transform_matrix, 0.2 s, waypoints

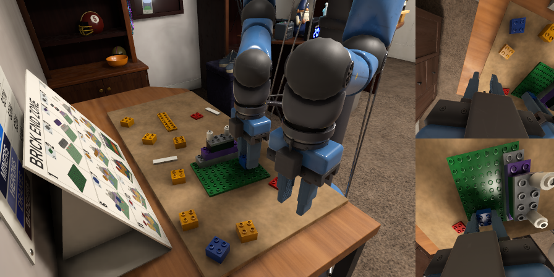R 436 193 48, 0 0 -100, -13 -99 0, 30. L 495 390 109, 0 0 -100, 16 -99 0, 27. Base. Camera 776 605 446, -41 -74 -54, -86 51 -4
right matrix: 0.992 -0.128 0.002 0.436 -0.128 -0.992 0.002 0.193 0.001 -0.002 -1.000 0.048; gripper: 0.030
left matrix: 0.988 0.156 -0.005 0.495 0.156 -0.988 0.001 0.390 -0.005 -0.002 -1.000 0.109; gripper: 0.027
base: 0.000 0.000 0.000

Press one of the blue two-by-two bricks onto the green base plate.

right matrix: 0.992 -0.127 0.002 0.435 -0.127 -0.992 0.002 0.192 0.001 -0.002 -1.000 0.045; gripper: 0.000
left matrix: 0.988 0.156 -0.005 0.494 0.156 -0.988 0.001 0.390 -0.004 -0.002 -1.000 0.110
